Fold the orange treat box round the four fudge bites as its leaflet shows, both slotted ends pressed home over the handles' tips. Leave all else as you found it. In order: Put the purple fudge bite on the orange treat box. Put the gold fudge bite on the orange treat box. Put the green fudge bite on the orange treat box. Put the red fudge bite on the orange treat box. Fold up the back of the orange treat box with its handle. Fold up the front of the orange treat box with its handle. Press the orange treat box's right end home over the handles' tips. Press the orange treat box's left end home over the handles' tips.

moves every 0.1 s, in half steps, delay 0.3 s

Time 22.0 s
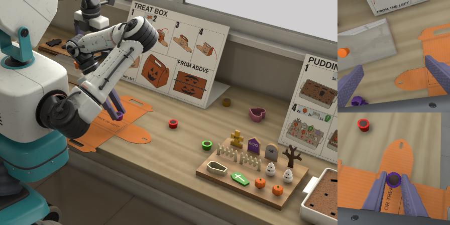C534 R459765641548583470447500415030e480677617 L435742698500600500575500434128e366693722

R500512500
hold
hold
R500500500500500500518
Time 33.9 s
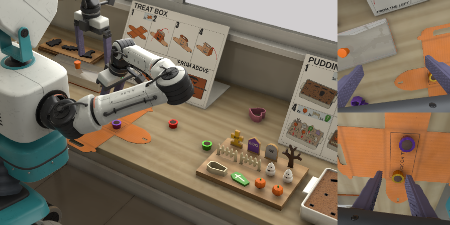C534 R451761653474593525432501427048e505692572 L435742698500600500575500434128e366693722

R606502448489496487500e496520450
R606502448489496487500e494516457
R606502448489496487500
R606502448489496487500
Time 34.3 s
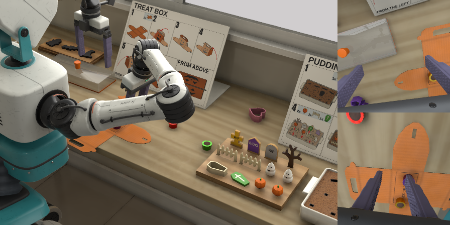C534 R474761642481596518434501425048e505697558 L435742698500600500575500434128e366693722

R606502448489498487500
R605502449489498487500
R605502449489496487500
R603502448489496487500e497504488
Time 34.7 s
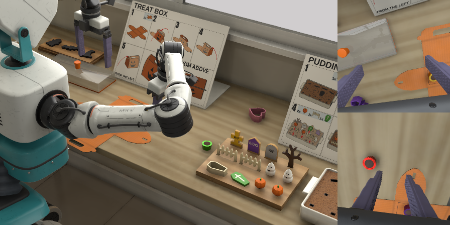C534 R497761630488599511436501423048e504701549 L435742698500600500575500434128e366693722

R595502453491498489500e496496492
R583500459493498490500e498500496
R564500469493498493500
R541502480495500494500
